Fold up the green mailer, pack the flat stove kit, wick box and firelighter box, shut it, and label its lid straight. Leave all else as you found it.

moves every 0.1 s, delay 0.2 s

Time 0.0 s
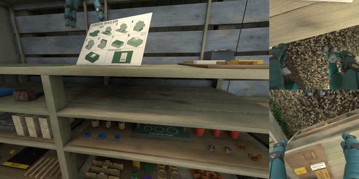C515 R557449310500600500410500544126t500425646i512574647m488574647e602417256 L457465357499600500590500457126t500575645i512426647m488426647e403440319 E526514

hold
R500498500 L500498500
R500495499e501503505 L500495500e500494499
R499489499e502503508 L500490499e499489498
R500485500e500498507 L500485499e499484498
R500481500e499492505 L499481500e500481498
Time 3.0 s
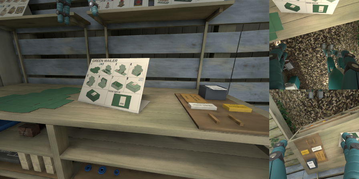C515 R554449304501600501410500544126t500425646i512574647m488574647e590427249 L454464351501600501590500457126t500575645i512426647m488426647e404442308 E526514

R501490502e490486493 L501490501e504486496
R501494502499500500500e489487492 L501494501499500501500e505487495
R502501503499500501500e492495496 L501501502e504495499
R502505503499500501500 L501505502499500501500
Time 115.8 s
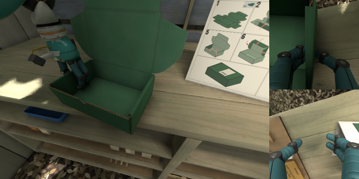C542 R671532281501600499409501541056t500463645i512537647m488537647e640448218 L453560325506600497409507542003t500508643i512487645m488487645e402503269 E500542

B495459516
B495460515
B495460515
B495461515
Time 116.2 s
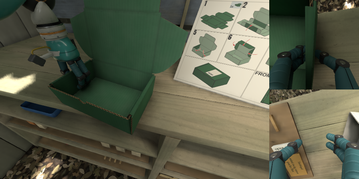C542 R671532281501600499409502541056t500463645i512537647m488537647e640448218 L453560325506600497409507542003t500508643i512487645m488487645e402503269 E500542

B496462515
B496463514
B496464514
B496465513
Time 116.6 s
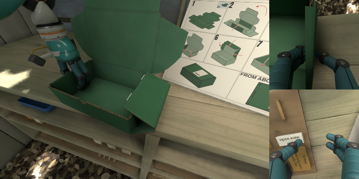C542 R671532281501600499409501541056t500463645i512537647m488537647e640448218 L453560325506600497409507542003t500508642i512487645m488487645e402503269 E500542

B496466513
B496468512
B496469512
B496470511
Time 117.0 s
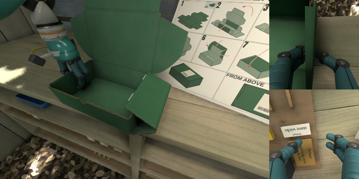C542 R671532281501600499409501541056t500463645i512537647m488537647e640448218 L453560325506600497409507542003t500508642i512487645m488487645e402503269 E500542

B496472511
B497474510
B497475510
B497477509
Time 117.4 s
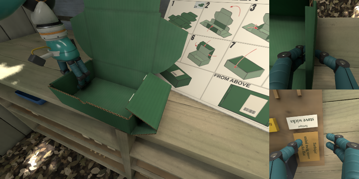C542 R671532281501600499409501541056t500463645i512537647m488537647e640448218 L453560325506600497409507542003t500508642i512487645m488487645e402503269 E500542

B497479508
B498481507
B498483507
B498485506
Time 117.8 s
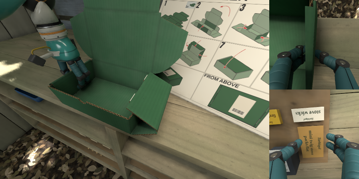C542 R671532281501600499409501541056t500463645i512537647m488537647e640448218 L453560325506600497409507542003t500508642i512487645m488487645e402503269 E500542

B498487505
B498489504
B499491503
B499493502
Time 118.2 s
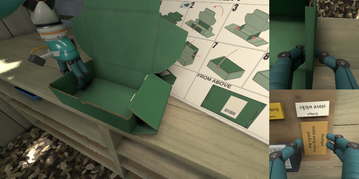C542 R671532281501600499409501541056t500463645i512537647m488537647e640448218 L453560325506600497409507542003t500508642i512487645m488487645e402503269 E500542

B500496502
hold
hold
hold
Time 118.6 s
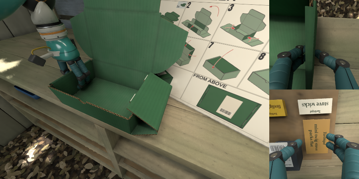C542 R671532281501600499409501541056t500463645i512537647m488537647e640448218 L453560325506600497409507542003t500508642i512487645m488487645e402503269 E500542

hold
hold
L500500500 E490494
E466479
E439463
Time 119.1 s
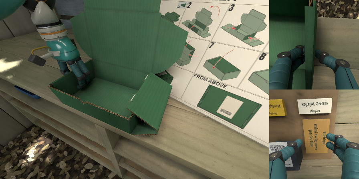C542 R671532281501600499409501541056t500463645i512537647m488537647e640448218 L453560325506600497409507542003t500508642i512487645m488487645e402503269 E500542

E424454
E432460
hold
hold
